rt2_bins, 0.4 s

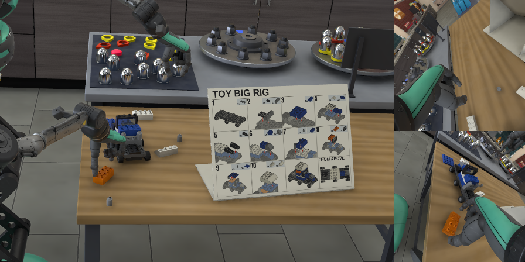R 362 -88 47, 0 0 -100, 49 87 0, 51, tips 15 2 124, 15 91 125, 6 44 74, -10 40 66, -21 39 59. L 579 218 196, -1 0 -100, -98 -21 1, 15, tips 15 -26 125, 15 -67 125, 6 -44 75, -10 -40 66, -22 -39 60. Base. Camera 350 -1650 969, 15 88 -46, 99 -12 8

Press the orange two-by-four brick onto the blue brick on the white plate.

0 127 128 110 128 128 128 120 128 128 128 128 128 128 128 128 128 128 128 128 128 128 128 128 128 128 128 128 128 218 128 128 128 128 128 128 128 128 128 128 128 128 128 128 128 128 128 128
